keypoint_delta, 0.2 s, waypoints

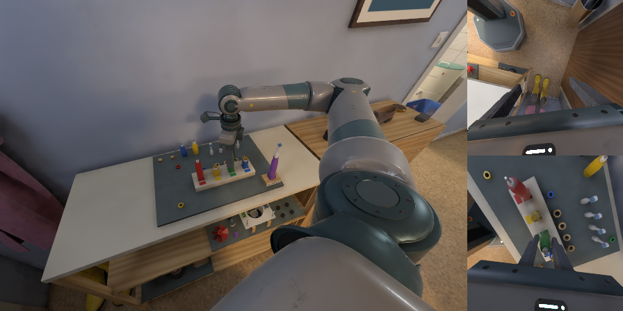R -10 506 492, 0 100 0, 21 0 98, 34. L -634 345 -116, 0 100 0, -72 0 -70, 128. Base. Head -44 44. Camera 602, 0 70 72, 100 0 0

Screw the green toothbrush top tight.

R500500500551499516449499485 L500500500 B500501501
